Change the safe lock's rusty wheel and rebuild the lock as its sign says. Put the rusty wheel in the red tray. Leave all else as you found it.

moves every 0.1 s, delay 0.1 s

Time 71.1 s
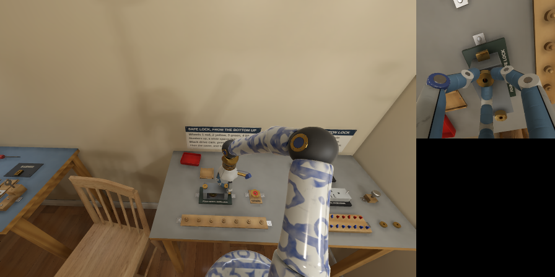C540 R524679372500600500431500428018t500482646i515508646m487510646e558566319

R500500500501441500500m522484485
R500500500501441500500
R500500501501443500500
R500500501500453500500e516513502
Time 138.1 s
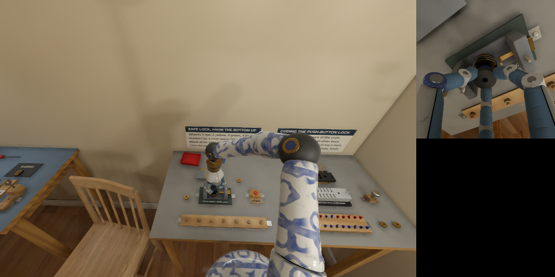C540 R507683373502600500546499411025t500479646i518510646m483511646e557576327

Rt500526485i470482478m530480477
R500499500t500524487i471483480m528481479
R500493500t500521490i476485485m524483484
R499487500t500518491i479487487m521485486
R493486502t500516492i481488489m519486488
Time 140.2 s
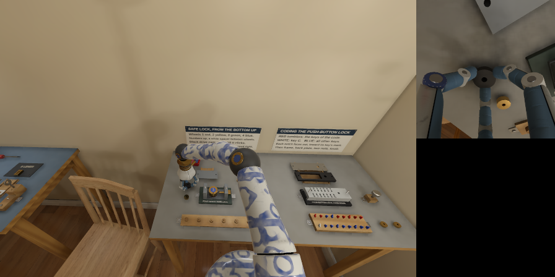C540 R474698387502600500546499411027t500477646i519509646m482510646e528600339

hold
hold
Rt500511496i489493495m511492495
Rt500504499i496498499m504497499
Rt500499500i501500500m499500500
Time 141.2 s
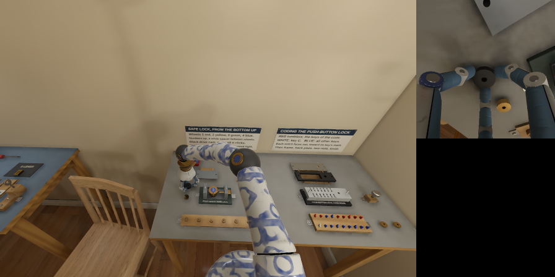C540 R474698387502600500546499411033t500474646i521511646m479511646e528601339

Rt500498500
Ri502502500
Rm499501500
hold
R500498500
R500493500
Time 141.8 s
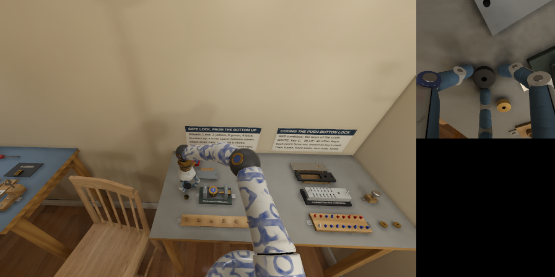C540 R474698387502600500546499411041t500471646i525514646m475514647e528601339

R500485499
R500474499
R500464500500501500500
R503464498499504500500
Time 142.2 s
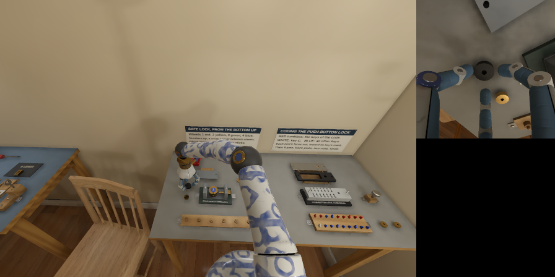C540 R474692387502600500546499411042t500471646i525514646m475514647e529597338

R507469496499507500500
R513477493500508500500
R519484490500508500500
R527491486499509500500
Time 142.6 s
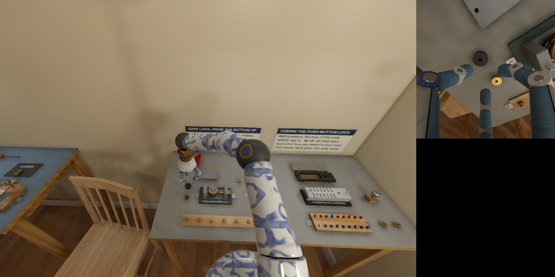C540 R477679385502600500538500408042t500471646i525514646m475514647e533587335

R535496482499511500500
R542498478500513500500e534476486
R545499475499514500500
R544500476499514500500
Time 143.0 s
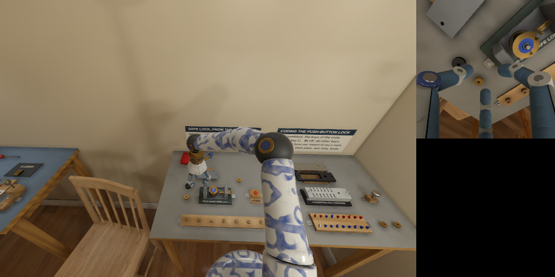C540 R491677378501600500523500403042t500471646i525514646m475514647e545577330

R538501480499512500500
R527503486499507499500
R514505492
R505504497
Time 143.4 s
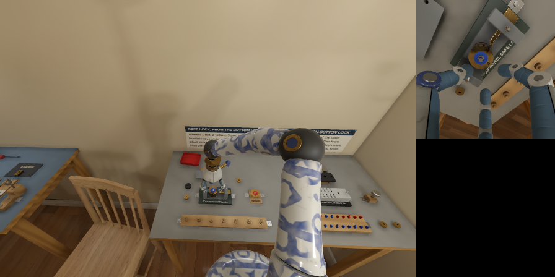C540 R506677369501600500507500400042t500471646i525514646m475514647e555569323

hold
hold
R500500500
Rt500491501i496498501m504498501
Rt500487502
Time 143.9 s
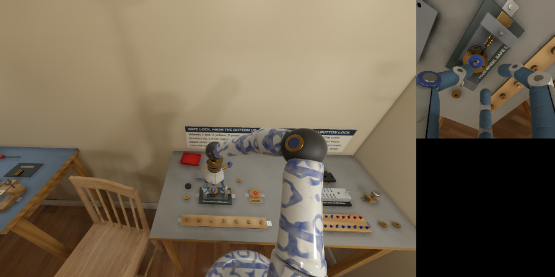C540 R508678368501600499507499400042t500471646i525514646m475514647e555569323

Rt500487502m505498500
Rt500488501i495497500m505497499
Rt500490500
Rt500491499
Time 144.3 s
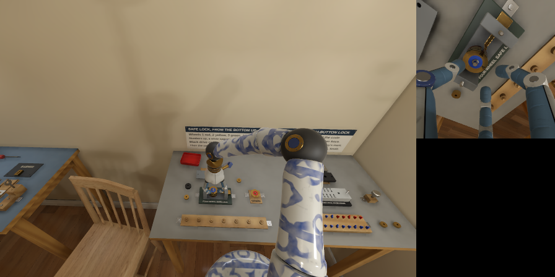C540 R508678368502600499507499400045t500457648i521512647m480512647e555569323

Rt500491499
Rt500492499
Rt500494499
hold
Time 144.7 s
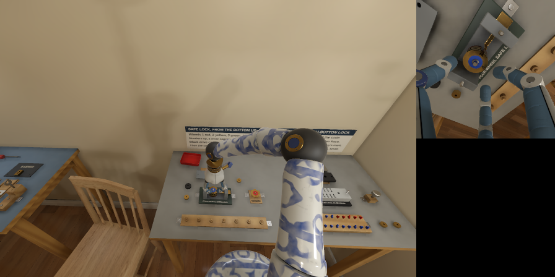C540 R508678368502600499507499400048t500445647i518510647m482510647e555569323

hold
R500505500
R500512499
R500519500501500500500
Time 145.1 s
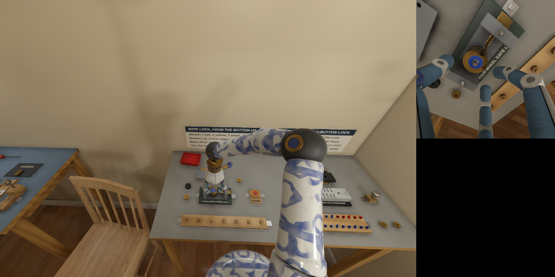C540 R508679368502600499507499400050t500442647i518510647m482510646e555570323

R500521500
R500517499
R500512500
R500505500
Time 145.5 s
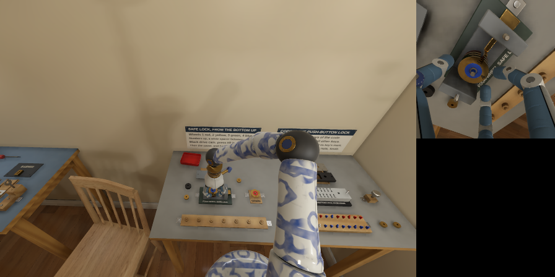C540 R508687368502600500507499400050t500442647i518510647m482510646e554573326

hold
hold
hold
Rt500507500i495497500m504498500
hold
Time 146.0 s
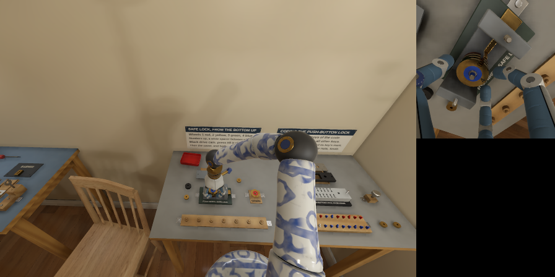C540 R508689368502600500507500400050t500442647i518510647m482510646e554574327

Ri495497499m504498500
Rt500505500i494497499m504498500
Rt500505500i495497500m504498500
Rt500505500m504498500
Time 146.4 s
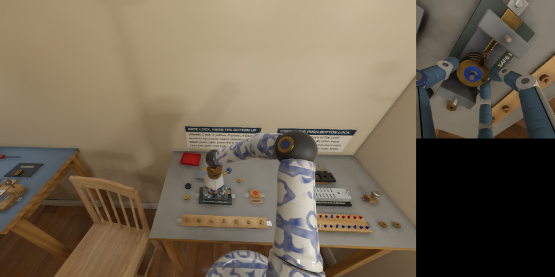C540 R508688368502600500507500400038t500449647i512507647m486508647e554574327

Rt500499500i501500500m504497500
Rt500502500i497498498m502499499
Rt500506500i493495496m505497497
Rt500510499i489493494m508495495
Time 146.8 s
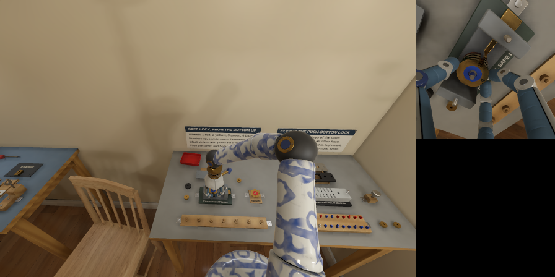C540 R508688368502600500507500400034t500450647i511507647m489507647e554574327

Rt500511498i489492493m510494494
Ri491492494
Ri493492495m507494495
Ri494492496m506494496
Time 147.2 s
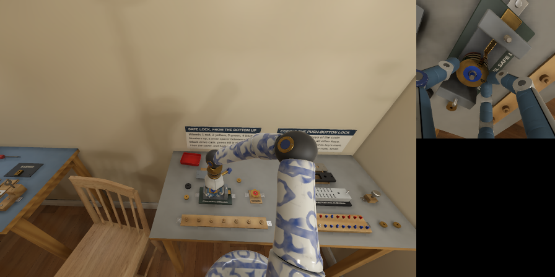C540 R508689368502600500507500400029t500451646i507506645m492506645e554574327

Rm505494496
R500499500
R500496500
R500490500i495491496
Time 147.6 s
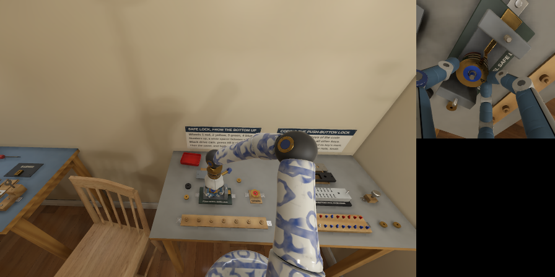C540 R508688368502600500507500400029t500451646i507506646m492506645e554574327

R500483500
R499479498m505493497
R498479496
R496483491
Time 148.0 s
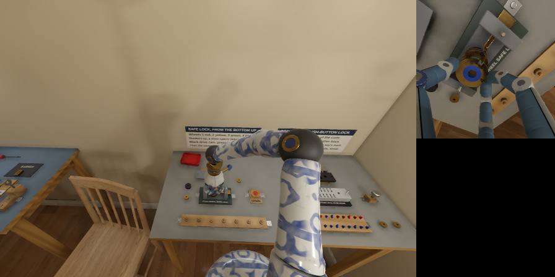C540 R508681367502600500507500400030t500450646i507505646m492505645e555571324

R492490484
R487496475i496491496m504494497
R482499467
R480499460
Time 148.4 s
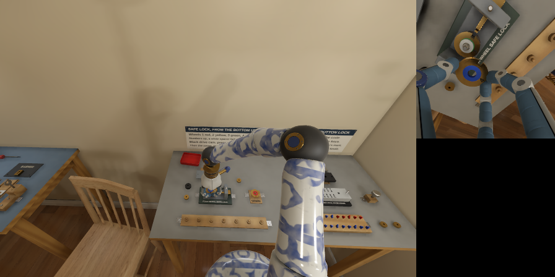C540 R503678359502600500507500400030t500450646i507505646m491505646e553565320

R479499456
R479500459
R482500465e488492493
R487500473
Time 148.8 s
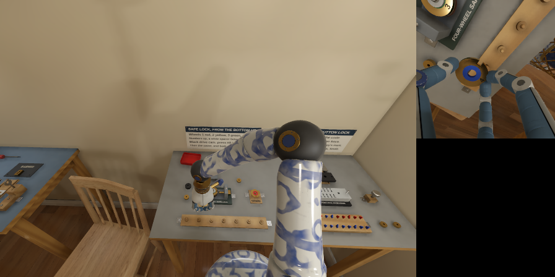C540 R494678342502600501507500400030t500450646i507505646m491505646e546559316

R492500482i497491496m503494497
R495500490
R498500496
hold
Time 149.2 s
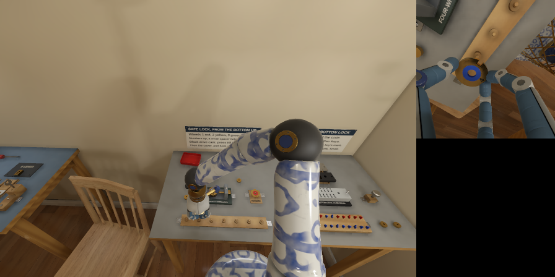C540 R491677336502600500507500400030t500450646i507505646m491504645e543557314

hold
R499504500
R499509499
R498518498
R498526498
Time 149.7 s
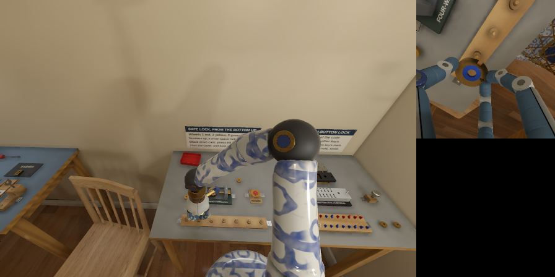C540 R491679335502600500507500400030t500450646i508504646m491504645e542558315

R499529498
R500528499m502494497
R500522500
R500515500
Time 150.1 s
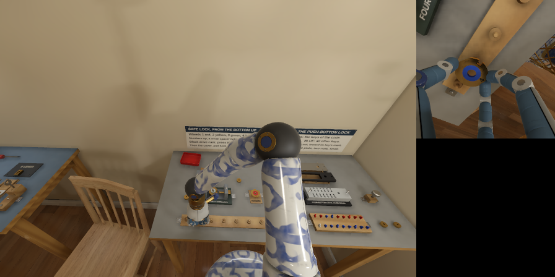C540 R490691334502600500507500400030t500450646i508504646m491504645e537564321

R500509500
R500506500
R500504500
R500501500
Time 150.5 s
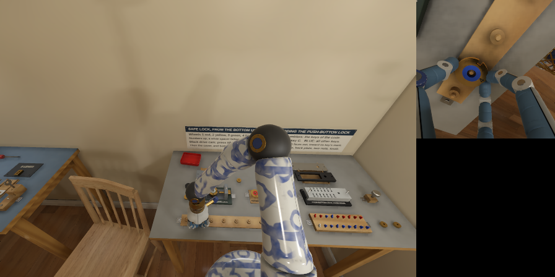C540 R490696335502600500507500400030t500450646i507504646m491504645e534567324

hold
hold
Rt500492500i503501500m497501500
hold
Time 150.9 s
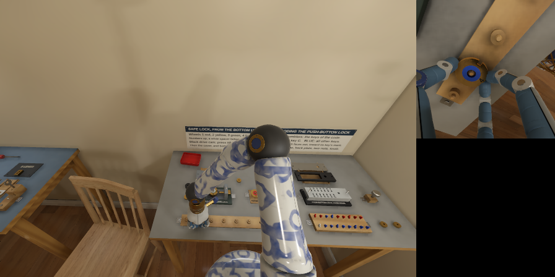C540 R490697335501600500507500400030t500449646i507504645m491504645e534567324

Rt500491500m498502500
Rt500493500i502502500m498502500
Rt500499500i502502500m498502500
Rt500502500i502502500m497503500
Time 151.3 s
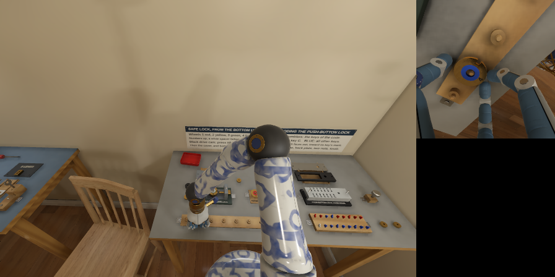C540 R490697335501600500507500400041t500439646i510506645m488506645e534567324

Ri503502500m496503501
Ri503502500m496503501
Ri504502500m496503501
Ri504502501
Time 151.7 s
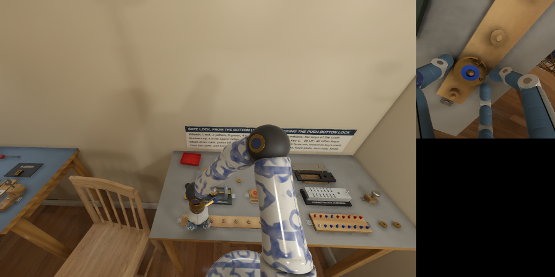C540 R490697335501600500507500400045t500441646i513508645m484509646e534567324

Ri504502501
Ri503502501
R500499500
R500494500
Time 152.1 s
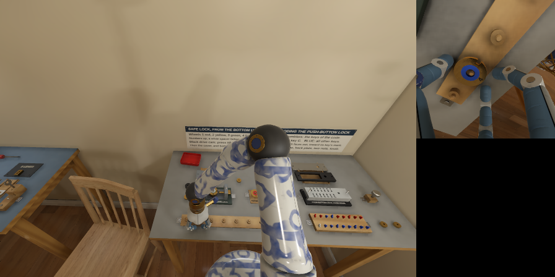C540 R490697335501600500507500400050t500441646i517510646m482511646e534567324

R500486500
R501477501
R502470502
R503469505
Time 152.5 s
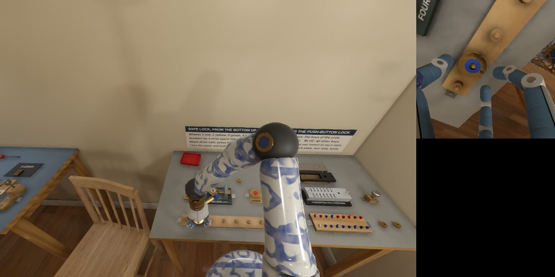C540 R490689335501600500507500400051t500441646i518510646m482511646e537564321

R505474509
R508480516
R511485521
R514491527
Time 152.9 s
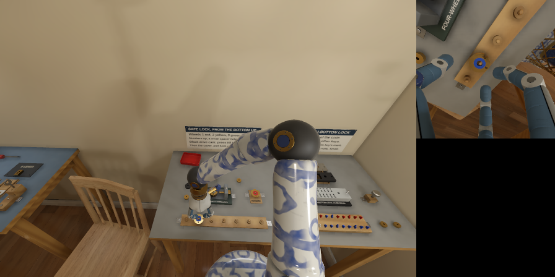C540 R493679340501600500507500400051t500441646i518511646m482511646e543559316

R517496533
R521499540
R523500545501501500500
R522501542
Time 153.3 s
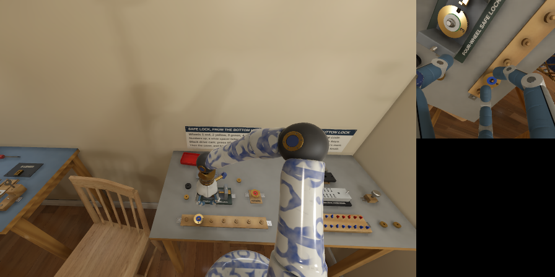C540 R500677352501600499507499400051t500442646i518511646m482511646e550562318

R517502533
R511508521
R506516512
R502524505
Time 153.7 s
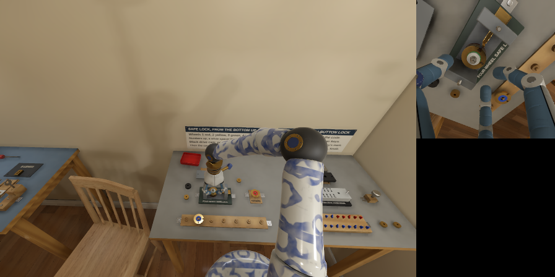C540 R507680367501600500506500400051t500442646i518511646m482511646e554568322

R500527502
R500522500
R500513499
hold
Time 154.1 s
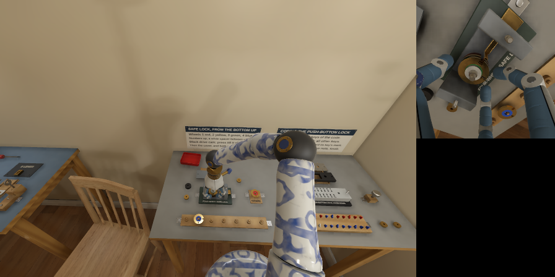C540 R508690368501600500506500400051t500442646i518511646m482511646e553574327

R500502500
R500500500
Re504502501
hold
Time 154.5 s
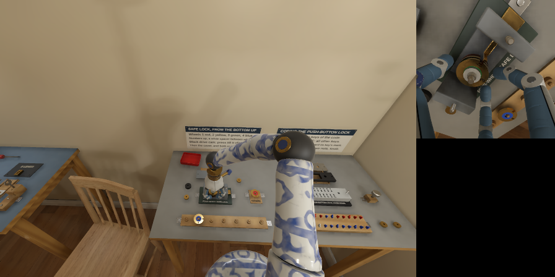C540 R508691368501600500506500400051t500442646i518511646m482511646e553575327

hold
Rt500505500i498499500m501499500
Rt500507500i496498500m503498500
Rt500507500
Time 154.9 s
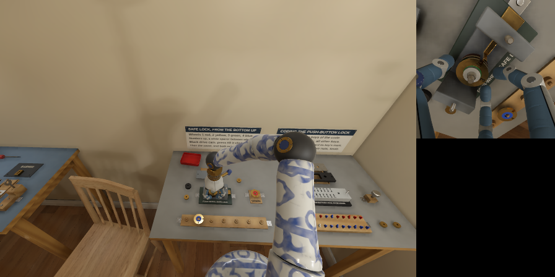C540 R508691368501600500506500400048t500444646i517510646m482510646e554575328

Rt500506500i496497500m503498500
Rt500505500i496497500m503498500
Rt500505500m503498500
Rt500500501i496498500m504498500
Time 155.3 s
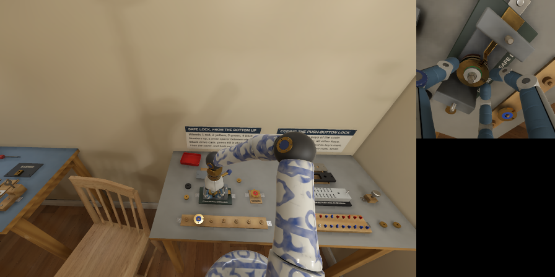C540 R508691368501600500506500400038t500450646i512507647m486508646e554575327

Rt500499500i500499500m504498500
Ri501500500m504498500
Ri501500500m504498500
Rt500502500i497498499m501499499
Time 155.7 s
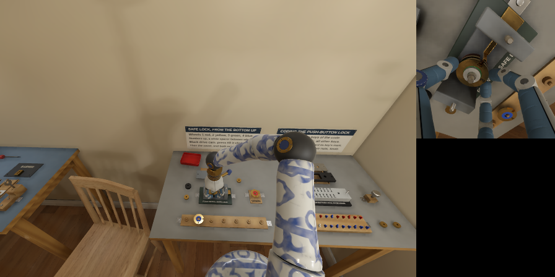C540 R508691368501600500506500400035t500449647i512507647m489506647e554575328

Rt500506500i492496497m504497497
Rt500510499i489494494m508495495
Rt500511499i490494494m509494495
Ri493493495m508494495
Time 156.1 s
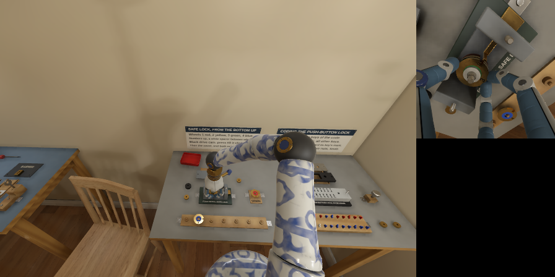C540 R508691368501600500506500400030t500450647i507506645m492506645e554575327

Rt500511499
Ri495493497m506493496
hold
hold
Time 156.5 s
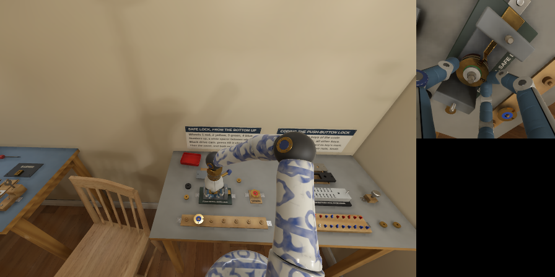C540 R508691368501600500506500400029t500450647i507506645m492505645e554575328

R500497500
R500493500t500510499i495492496
R501487500
R501481500
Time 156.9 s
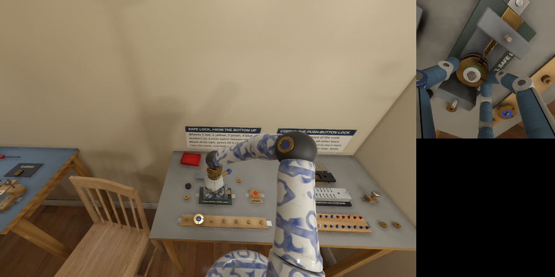C540 R508689368501600501506500400029t500450647i507506646m492505645e554574327

R500476499i496492496m505492496
R499475497
R499481490
R499490483
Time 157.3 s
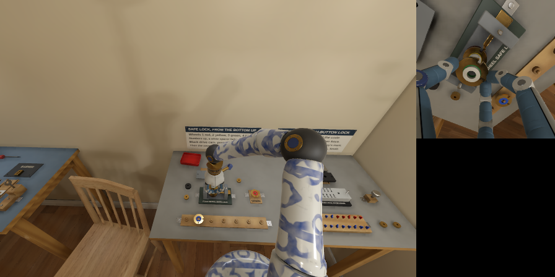C540 R508679367501600501506501400029t500450647i507505645m492504645e555569323

R498496473
R497499464i497492497m504494497
R496499456499500500500
R496499453
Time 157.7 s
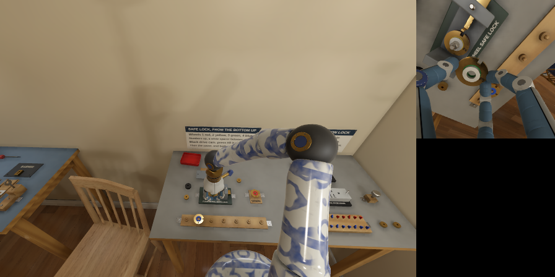C540 R507678354501600501506501400029t500450647i508505646m492504645e555563317

R497500457
R497500463
R498500475
R499500485
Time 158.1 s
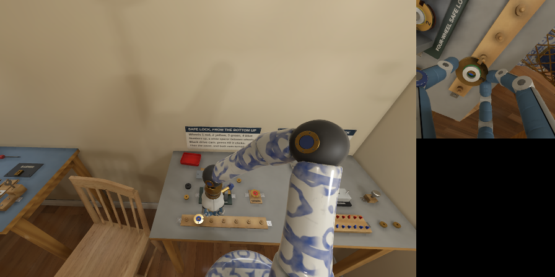C540 R505678337501600501506501400030t500450647i508505646m492504645e552555310

R499500493i497492497m503493497
hold
hold
hold
R500504500
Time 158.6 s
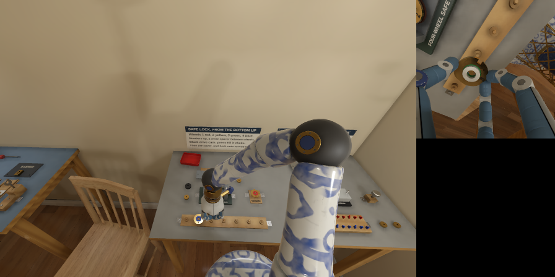C540 R505678334501600500506500400030t500449647i508504646m492504645e551554309

R500510499
R499518498
R499526498
R499529499
